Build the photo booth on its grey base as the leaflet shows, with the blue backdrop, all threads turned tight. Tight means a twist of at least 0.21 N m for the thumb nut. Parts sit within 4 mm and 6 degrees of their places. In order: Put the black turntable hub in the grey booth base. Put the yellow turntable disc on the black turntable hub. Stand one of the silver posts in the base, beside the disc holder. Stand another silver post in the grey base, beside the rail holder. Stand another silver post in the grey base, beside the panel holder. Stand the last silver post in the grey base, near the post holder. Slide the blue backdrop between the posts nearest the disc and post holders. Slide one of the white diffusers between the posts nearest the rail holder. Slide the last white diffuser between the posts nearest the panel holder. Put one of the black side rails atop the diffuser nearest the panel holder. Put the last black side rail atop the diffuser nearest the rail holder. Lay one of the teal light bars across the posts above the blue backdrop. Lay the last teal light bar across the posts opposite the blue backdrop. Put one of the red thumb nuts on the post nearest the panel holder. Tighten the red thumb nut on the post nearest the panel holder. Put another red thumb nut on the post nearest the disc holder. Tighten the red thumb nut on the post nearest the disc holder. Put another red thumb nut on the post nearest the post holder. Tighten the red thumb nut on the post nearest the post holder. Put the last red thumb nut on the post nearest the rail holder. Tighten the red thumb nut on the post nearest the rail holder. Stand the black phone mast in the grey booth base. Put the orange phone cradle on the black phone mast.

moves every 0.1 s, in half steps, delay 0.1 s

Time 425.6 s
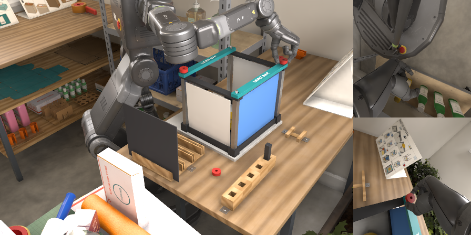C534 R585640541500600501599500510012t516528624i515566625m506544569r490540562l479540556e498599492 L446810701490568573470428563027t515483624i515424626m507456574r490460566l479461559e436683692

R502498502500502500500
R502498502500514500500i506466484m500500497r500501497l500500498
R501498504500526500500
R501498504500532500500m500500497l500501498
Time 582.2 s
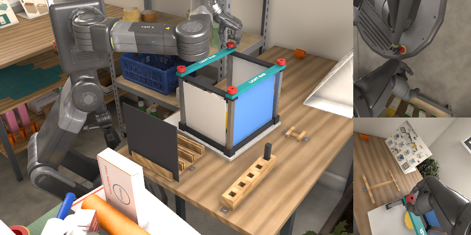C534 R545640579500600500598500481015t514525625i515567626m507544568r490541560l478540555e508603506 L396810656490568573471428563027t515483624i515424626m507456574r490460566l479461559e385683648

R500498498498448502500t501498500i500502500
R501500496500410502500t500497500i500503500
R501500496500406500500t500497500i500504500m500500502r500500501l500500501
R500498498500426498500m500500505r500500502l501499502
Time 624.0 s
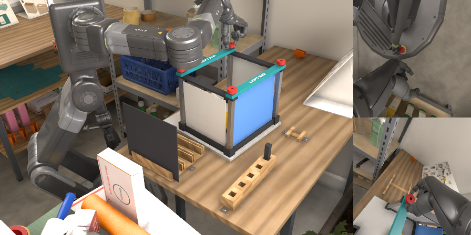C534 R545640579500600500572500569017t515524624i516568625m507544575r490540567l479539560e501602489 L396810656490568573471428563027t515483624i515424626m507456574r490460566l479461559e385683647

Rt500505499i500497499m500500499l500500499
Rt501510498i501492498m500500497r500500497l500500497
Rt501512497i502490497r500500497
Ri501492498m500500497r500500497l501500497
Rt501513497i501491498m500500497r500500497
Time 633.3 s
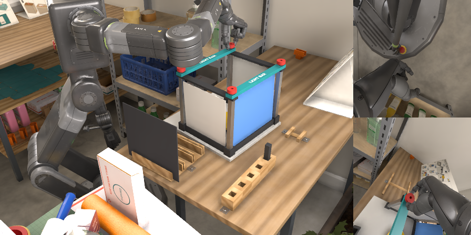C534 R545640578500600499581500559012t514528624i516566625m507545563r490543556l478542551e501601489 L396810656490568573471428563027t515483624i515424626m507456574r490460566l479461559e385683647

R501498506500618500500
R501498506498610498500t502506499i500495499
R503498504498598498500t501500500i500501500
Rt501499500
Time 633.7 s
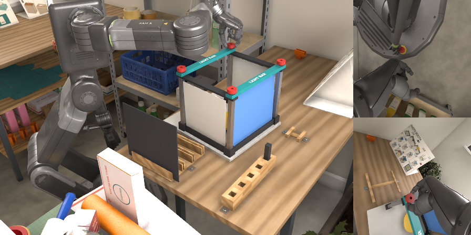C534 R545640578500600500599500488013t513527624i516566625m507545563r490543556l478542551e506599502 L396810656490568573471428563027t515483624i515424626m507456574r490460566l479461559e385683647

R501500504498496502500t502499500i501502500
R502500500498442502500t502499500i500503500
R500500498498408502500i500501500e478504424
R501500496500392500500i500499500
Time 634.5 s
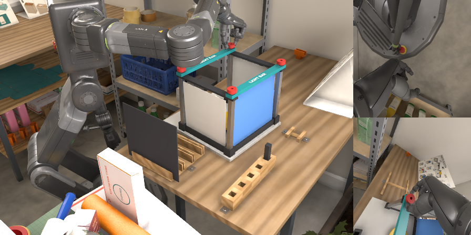C534 R545640579501600498575501566016t515525624i516567625m507545563r490543556l478542551e502602491 L396810656490568573471428563027t515483624i515424626m507456574r490460566l479461559e385683647

R502498502502400502500m500499504r500498502l501498502
R502498500502400502500r500499502
R502498502500396502500i499500500r500500502l500500501
R502500502500390500500
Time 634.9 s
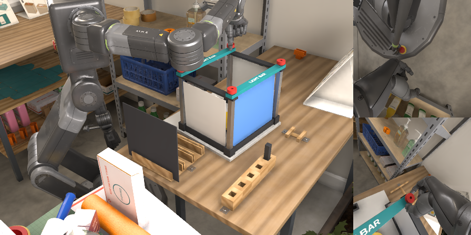C534 R545640579501600499517501599018t514523624i516569625m507544566r490541558l479540553e502604490 L396810656490568573471428563027t515483624i515424626m507456574r490460566l479461559e385683647

R499498504500386500500
R500500502500386500500t501502500i500501500m500499508r500499507l501498507
R500498502500396500500t501505500i500502500e525486602
R500498502500418500500
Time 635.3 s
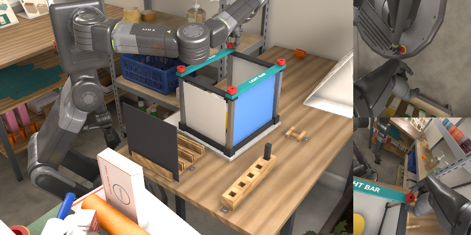C534 R545640579501600500445500583018t515524624i515570625m507543571r490541563l479539557e508607506 L396810656490568573471428563027t515483624i515424626m507456574r490460566l479461559e385683647

R498498500500472500500i500497500m500501501r500500501l500500501
R498500500498528500500t501506499i501492499m500500498r500500498l500501498
R501500496498574500500t500510497i501488498m500500497r500500497l501500497
R500498498500600500500t501510497m500500497r500500497l501501497e475506400
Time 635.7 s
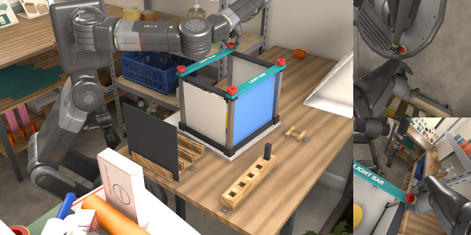C534 R545640579501600500436500577012t515528624i516567625m507543573r490541565l479539558e509606513 L396810656490568573471428563027t515483624i515424626m507456574r490460566l479461559e385683647

R500498498500614498500t502511497i501490497m500500497r500500497l501501497
R498498500500616498500i501489498m500500497r500500497
R498498502502612498500m500500497r500500497l500500498
R498498502502604498500m500500497r500500497l500500498e478476451
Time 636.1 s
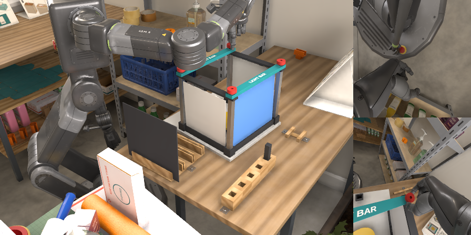C534 R545640579501600498506502600011t514528624i515566625m507543569r490541561l479540555e504606495 L396810656490568573471428563027t515483624i515424626m507456574r490460566l479461559e385683647

R500498502502600498500
R499498504502600498500m500500497r500501497l500501498e497486494
R499498504500602498500
R499498504500606500500
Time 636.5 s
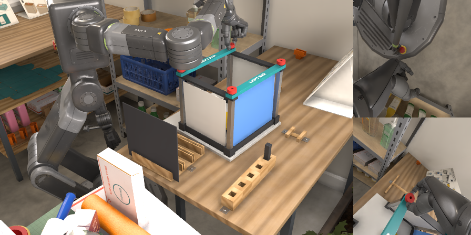C534 R545640578500600499568500573012t514528624i515566625m507543565r490541558l479540552e501602488 L396810656490568573471428563027t515483624i515424626m507456574r490460566l479461559e385683647

R501498504500612500500i501491497m500501498r499501499l500501499
R501498504500614498500
R501498504498610498500t502507499i501495499r500501500e531484589
R501498504498598498500t501501500i500499500m500499501r501500500l500499500
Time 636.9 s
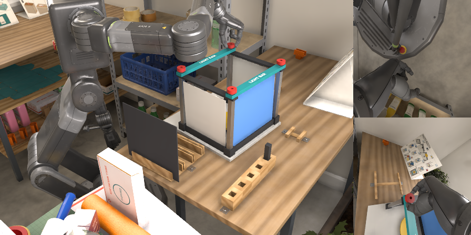C534 R545640578500600500600500507012t514528624i515565625m507544563r490542556l478542551e505601497 L396810656490568573471428563027t515483624i515424626m507456574r490460566l479461559e385683648

R501496504498564498500t501500500i500501500r501499500l500499501
R502498502498508500500t502499500i500502500
R502498500498464500500t502499500i500502500e492494471
R503498496498450500500t501498500i500503500
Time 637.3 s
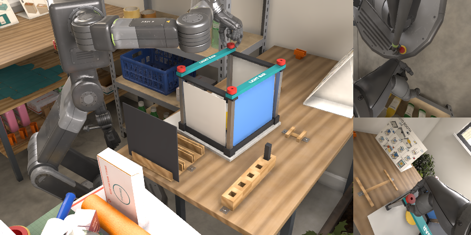C534 R545640579500600499598500479015t513525624i515567625m507543564r491541557l478541552e508599508 L396810656490568573471428563027t515483624i515424626m507456574r490460566l479461559e385683647

R500498498500456500500i500502500
R500500500500460500500t500499499
R500500502500462500500
R500500500500462500500i500501500m500500502r500500502l501500501
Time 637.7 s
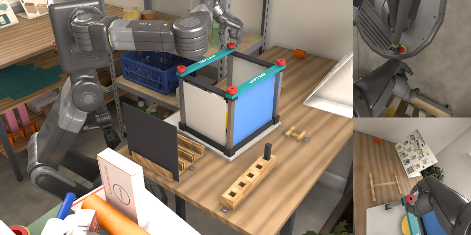C534 R545640579501600499600499509018t514523624i515570625m507543564r491541557l478541552e506599500 L396810656490568573471428563027t515483624i515424626m507456574r490460566l479461559e385683647

R500500500500452502500
R500498500500426502500
R500498500500402500500e478508451
R502500498502396500500t500500501
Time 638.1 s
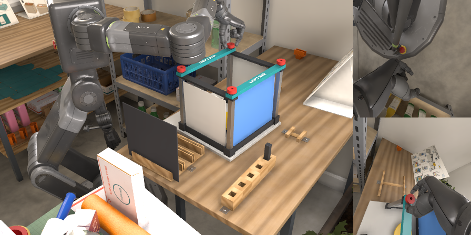C534 R545640579500600498588501548019t514523623i515571625m507543566r491541559l479541553e503601493 L396810656490568573471428563027t515483624i515424626m507456574r490460566l479461559e385683647

R502498500502398500500m500500504r499500502l500499502
R502498500502400500500t501500501m499500506l500499504
R502498502500400500500m499500506
R502500502500398500500m500500504r500500502l500500503
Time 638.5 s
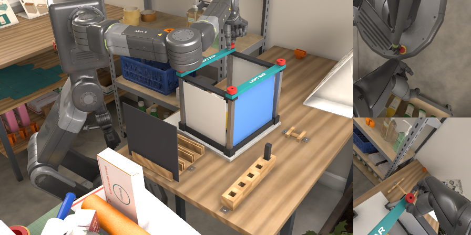C534 R545640579501600499536501593019t514523624i515571625m506543571r490541560l479540556e501604489 L396810656490568573471428563027t515483624i515424626m507456574r490460566l479461559e385683647

R500500502500392502500t500499500r500500502
R500500502500386502500r500500502l500500502
R500500502500384500500t500501500m500501501r500499504l501499502e533494601
R500498502500394500500t500505500i499496500
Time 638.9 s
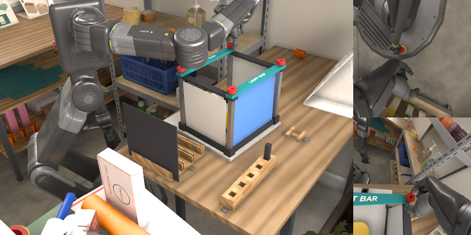C534 R545640579501600500464500593020t515522624i515571625m507543573r490541563l478540558e506607500 L396810656490568573471428563027t515483624i515424626m507456574r490460566l479461559e385683647

R500496502500412500500
R498498502498442500500t500504500i500496500
R498498500498472500500i501498500
Rt500506499i501494499m500500498r500500498l500501498
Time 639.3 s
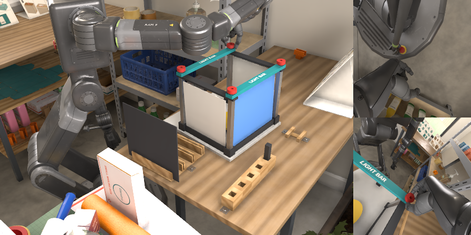C534 R545640579500600501422500563014t515527624i515568625m507544574r490540566l479539560e510605517 L396810656490568573471428563027t515483624i515424626m507456574r490460566l479461559e385683647

Rt501511497i502490497m500500497r500500497l500500497
Rt501511497i501489497m500500497r500500497l501500497
Rt501512497i501487497m500500497r500500497l501500497
Rm500500497r500500497
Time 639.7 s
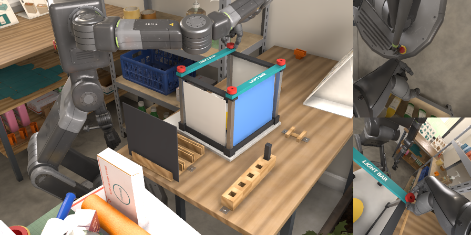C534 R545640579500600500422500562012t515529624i515567625m507544571r490540563l479539557e510605519 L396810656490568573471428563027t515483624i515424626m507456574r490460566l479461559e385683647

Ri502488497m500500497r500500497l500500498
R500498498t501511497i502489497m500500497r500500497l500500498
Rt501509498i501491498m500500497l500501498
Rt501508498i501492498m500500497r500501498l500501498
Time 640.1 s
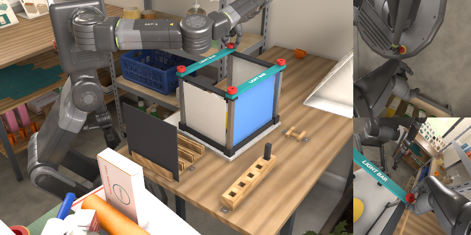C534 R545640579500600500422500562012t515528624i515567625m507544567r490540559l479539554e510605519 L396810656490568573471428563027t515483624i515424626m507456574r490460566l479461559e385683647

Rt501507498i501493498m500500497l500501498
Rt501506499m500501498
R498498498500504500500r499502499l500501499
R498498500500518500500t501509498i502491498
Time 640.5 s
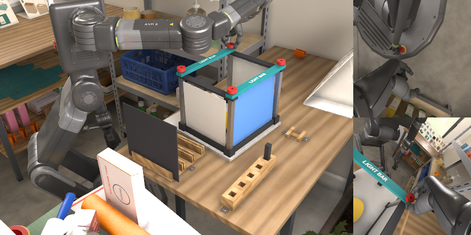C534 R545640579500600500422500562012t515528624i515567625m507545564r490541557l479540552e510605519 L396810656490568573471428563027t515483624i515424626m507456574r490460566l479461559e385683647

R500498498500540498500t502510498i502490498
R500498498500574498500m500500499r500501499e486508420
R500498498500602498500
R498498498502618500500t503508498i501491498
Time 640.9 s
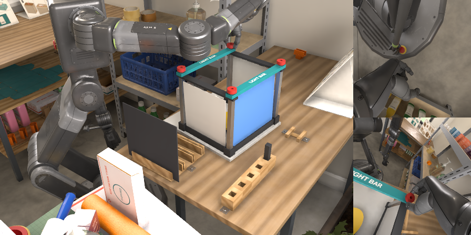C534 R545640579501600499448501585012t514529624i516567625m507545563r490543556l478541551e509606510 L396810656490568573471428563027t515483624i515424626m507456574r490460566l479461559e385683647

R498498500502616500500t503507498i500492498l500501500e466490405
R500498500502610500500t504506499i500493499
R500498502502604498500t505505499m500500501
R502500502500496500500r500500501l501499501
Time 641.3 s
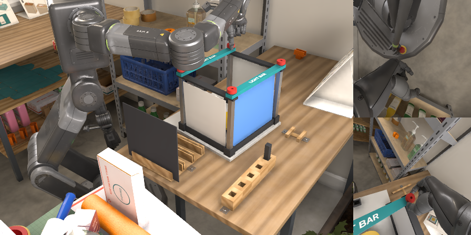C534 R545640579500600499521501598012t512529624i516567626m507545563r490543556l478542551e503605492 L396810656490568573471428563027t515483624i515424626m507456574r490460566l479461559e385683647

Rt506506499m500500502
R502500502t506506499i500493498
hold
hold
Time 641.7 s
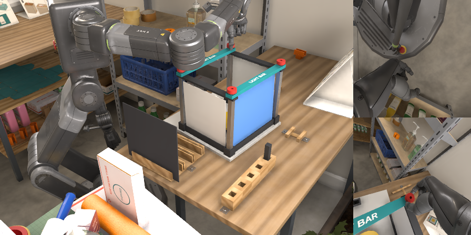C534 R545640579500600499511501599013t517528624i515567626m507545565r490543557l479541552e503605492 L396810656490568573471428563027t515483624i515424626m507456574r490460566l479461559e385683647

Rt501506499
Rt500502499i500497499
Rt500499500i501500500
Ri500501500
Rt501498500i500502500
Rt501497500i500502500
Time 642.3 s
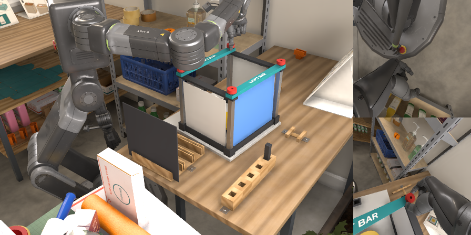C534 R545640579500600499511501599015t516527624i515569625m507545565r490543557l479541552e503605492 L396810656490568573471428563027t515483624i515424626m507456574r490460566l479461559e385683647

Rt501496500i500504500
Rt500496500i500502500m500499503r500499502l500499502
Rt499497500m500499505r500498504
Rm499500506r500500504l500499505
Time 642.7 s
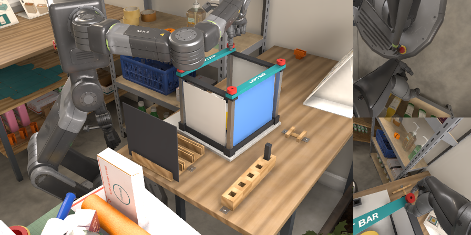C534 R545640579500600499511501599020t517523624i515572625m507544567r490542559l478540553e503605492 L396810656490568573471428563027t515483624i515424626m507456574r490460566l479461559e385683647

Rm499500506r500500504
Rt499500500
Rm500500502r500500502l500500502
Rm500500501r500500502
Rm500500501
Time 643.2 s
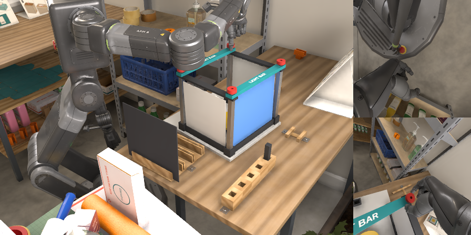C534 R545640579500600499511501599021t515522624i515572625m506544573r490542564l478540558e503605492 L396810656490568573471428563027t515483624i515424626m507456574r490460566l479461559e385683647

Rr500499501l501500501
Rr500499501
hold
hold
R500500502
hold
hold
R500498502
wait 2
R502498502502500500500
Rt500501500i500498500
R502498502502500498500t500506499i500494499m500500499
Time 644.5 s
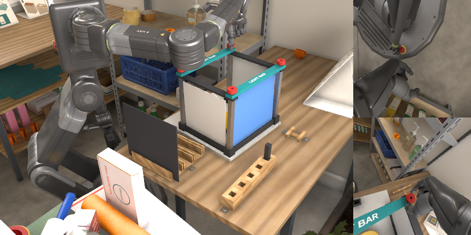C534 R545640579500600499511501599021t515522624i515572625m506543574r490541566l479540559e503605492 L396810656490568573471428563027t515483624i515424626m507456574r490460566l479461559e385683647

Rt500501500i500499500m500500501
Rm500500501
Ri500501500
R500500500
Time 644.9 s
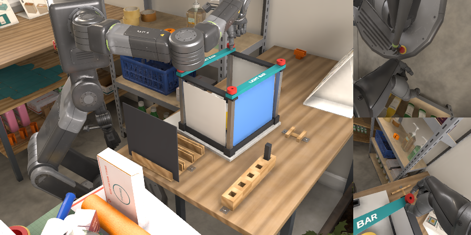C534 R545640579501600500511500599019t515523624i515570625m506543574r490541566l479540559e503605492 L396810656490568573471428563027t515483624i515424626m507456574r490460566l479461559e385683647

hold
Rt500501500
Rt500505500i500496500
hold
Rt500505500
Rt500499500i500496500
R500498502t501509498i501492498m500500499
Rt502523493i503479493m500500497r500500497l500500498
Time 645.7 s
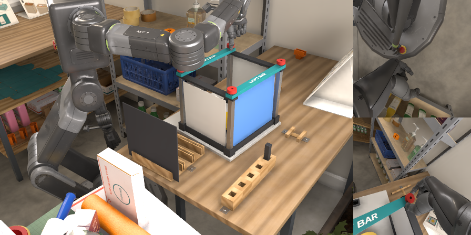C534 R545640579501600500511500599012t515527624i516566625m506543574r490541565l479540559e503605492 L396810656490568573471428563027t515483624i515424626m507456574r490460566l479461559e385683647

Rt504535486i505468486
Rt504535484i505468485m500500497r500500497l501500497
Rt504536484i505467485m500500497r500500497
Rm500500497l501501498
Rt505535485m500500497r500500497l500500498
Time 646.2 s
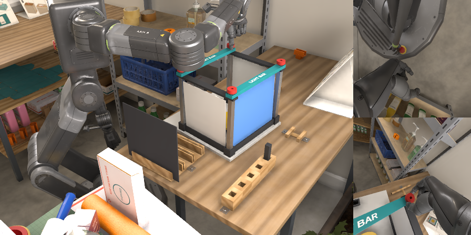C534 R545640579501600500511500599010t515529624i516565625m506543570r490541561l479540556e503605492 L396810656490568573471428563027t515483624i515424626m507456574r490460566l479461559e385683647

Rm500500497l500500498
Rm500500497r500501497l500500498
R500498502500504500500
R500498502500516500500m500500497r500501498l500501498
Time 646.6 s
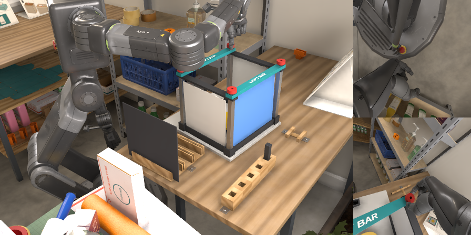C534 R545640579501600500511500599010t515529624i516565625m506544566r490541558l479540553e503605492 L396810656490568573471428563027t515483624i515424626m507456574r490460566l479461559e385683647

R500498502500528500500
R500498502500534500500m500501498r499501498
R502498502500536500500
R502498502500536500500
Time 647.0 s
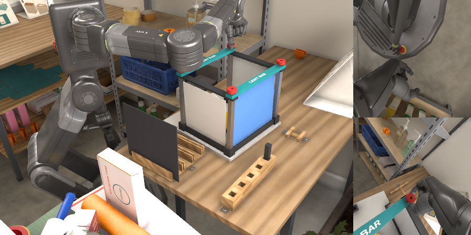C534 R545640579501600500529500596010t511529624i517565625m506544563r490542556l478541552e502605490 L396810656490568573471428563027t515483624i515424626m507456574r490460566l479461559e385683647

R502498502500536500500t511535485r500501500l500501499
R502498500500536500500
R502498500500534500500t514535484m500501500
R502498500500526500500
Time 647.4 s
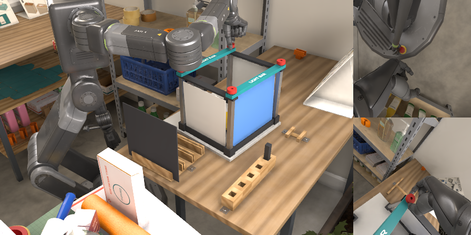C534 R545640579501600500550500586010t508529624i517565625m506545563r490543556l478542551e501603488 L396810656490568573471428563027t515483624i515424626m507456574r490460566l479461559e385683647

R502498500500518500500t516536484i504468485
R502498500498514500500e500488500
R502498500498512500500
R502498500498512500500
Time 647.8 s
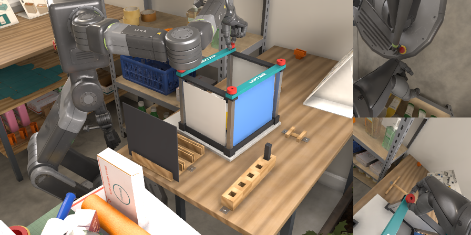C534 R545640579501600500560500580011t509529624i517565625m506545563r490543556l478542551e501602488 L396810656490568573471428563027t515483624i515424626m507456574r490460566l479461559e385683647

R502498500500514500500t516536483
R499498504500514500500
R497498506500512500500t511535484i505470486
R495498507500510500500
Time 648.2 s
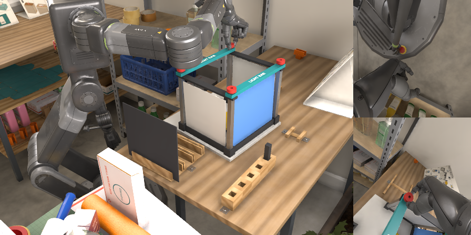C534 R546640578501600500567500574009t514530624i516563625m506545563r490543556l478542551e501601488 L396810656490568573471428563027t515483624i515424626m507456574r490460566l479461559e385683647

R495498507500512500500
R495498507500512502500
R495498507500514502500
R495498507500522500500
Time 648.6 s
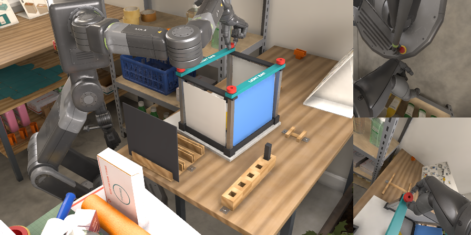C534 R546640578501600500573500569009t514530624i518564625m506545563r490543556l478542551e501601488 L396810656490568573471428563027t515483624i515424626m507456574r490460566l479461559e385683647

R495498507500530500500
R495498507500534500500t514534484i504469485
R497498508500534502500
R497498508500526500500
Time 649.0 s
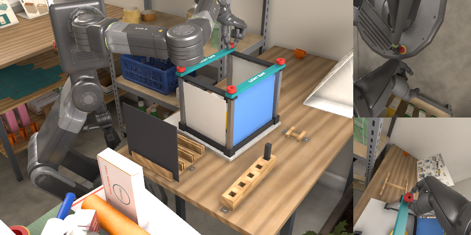C534 R546640578501600500585499553008t511531623i516563624m506545563r490543556l478542551e502601490 L396810656490568573471428563027t515483624i515424626m507456574r490460566l479461559e385683647

R497496508500518500500t517534484i505471487
R497498508500492500500t510533484
hold
hold
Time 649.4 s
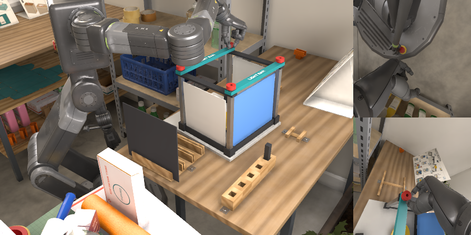C534 R546640577501600499588500548000t518537622i516556623m506545563r490543556l478542551e502600491 L396810656490568573471428563027t515483624i515424626m507456574r490460566l479461559e385683647

Rt501525487i504480489
Rt499524488i504483491
hold
R499500504500500500500t500526486i504482490
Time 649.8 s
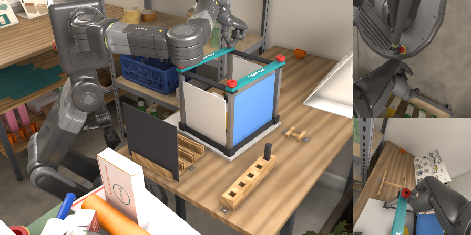C534 R546640577501600499587500549000t520542622i518547620m506545563r490543556l478542551e502601490 L396810656490568573471428563027t515483624i515424626m507456574r490460566l479461559e385683647

Rt500528486i504481490
hold
Ri504480488
Rt500530484i505478487
R502500502500500500500
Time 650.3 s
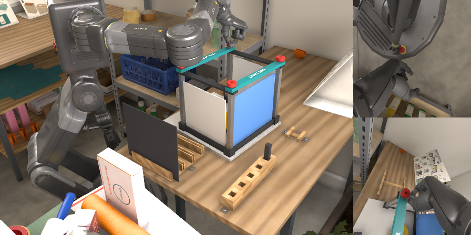C534 R546640576501600499587499549000t520542622i518548621m506545563r490543556l478542551e501601490 L396810656490568573471428563027t515483624i515424626m507456574r490460566l479461559e385683647

Rt500529484i504479487
Rt500528484
Ri504481488
Rt500526485
Rt498517490i502489493m500499501r500500501l500499501
Rt495494499i499510502m500497504r500499502l501497503
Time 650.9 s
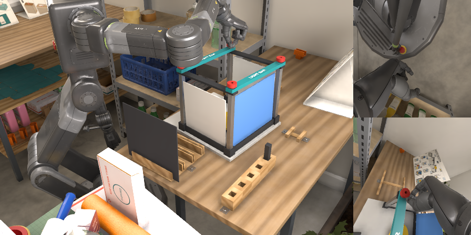C534 R546640576502600499588499548000t521542622i518547621m506545563r490543556l478542551e501601489 L396810656490568573471428563027t515483624i515424626m507456574r490460566l479461559e385683647

Rt494474501i496530505m500498508r500498505l501498507
Rt496470502i496533505m500498508r500498508l501499507
Rt498476502i497528503m500500503l500500505
Rt499490501i499509500m500501504r500499504
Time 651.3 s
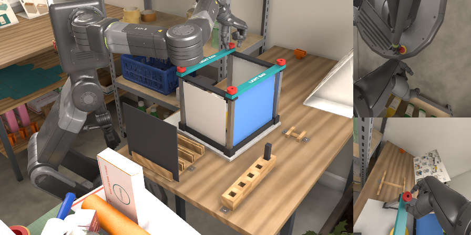C534 R547640576502600499587499549027t516518623i515577626m506542571r490540563l479539558e501601490 L396810656490568573471428563027t515483624i515424626m507456574r490460566l479461559e385683647

Rt500499501i500499500r500500502l500500501
Rt500503500i500496499
Rt500504500i500497500
Rt500504500i501498500
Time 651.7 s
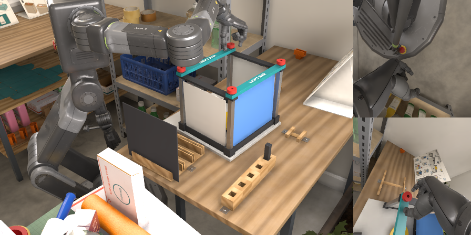C534 R546640576501600499587499549032t515515624i514579626m506543574r490540566l478539559e501601490 L396810656490568573471428563027t515483624i515424626m507456574r490460566l479461559e385683647

Rt500504500
Rt499504500i500498499
hold
Rt500503501i500499500
hold
Rt500502500i500499500
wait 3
R500498502
R497488508500498500500t499500500
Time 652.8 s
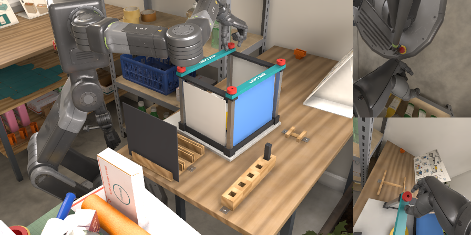C534 R546640576501600499587500549026t515519624i515576625m506543574r490540566l478539559e501601490 L396810656490568573471428563027t515483624i515424626m507456574r490460566l479461559e385683647

R496476514
R496468512502498500500t500498500
R499470506
R500482502
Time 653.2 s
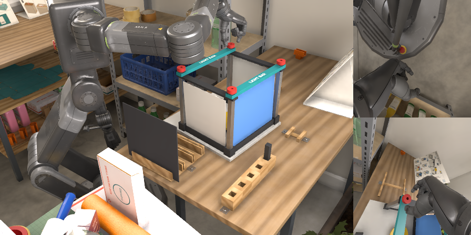C534 R546636578501600500587499550027t514518624i515576625m506543574r490540566l478539559e502599491 L396810656490568573471428563027t515483624i515424626m507456574r490460566l479461559e385683647

hold
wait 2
R500498502
R499498506500502502500
R499500508
